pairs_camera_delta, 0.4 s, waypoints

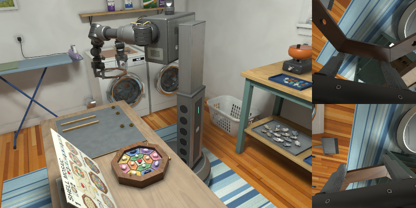R -298 -328 2047, 7 88 48, 81 23 -54, 80. L -460 -223 1854, 3 90 43, 81 24 -54, 80. Base. Camera 763, -5 -89 -46

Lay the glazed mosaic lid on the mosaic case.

R: position x=-8 y=+5 z=-13 rotation rx=-1.2 ry=-1.2 rz=+0.6 grip=+1 | L: position x=+8 y=-5 z=+7 rotation rx=+1.6 ry=+1.2 rz=-0.8 | base forward=+0 left=+0 turn_left=-6.7
